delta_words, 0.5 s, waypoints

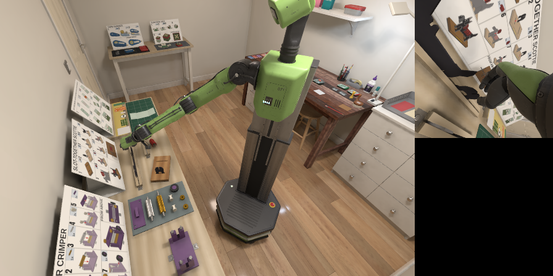R -480 851 827, -24 80 54, -92 -1 -39, 20, tips 15 30 124, 23 64 125, 6 64 126, -10 40 66. Base. Camera 940, 0 69 73, 100 0 0

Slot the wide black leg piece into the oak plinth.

R down 41 tipnear 2 tipright 2 open 1t500500500i500500500m500500500r500500500 B500500500
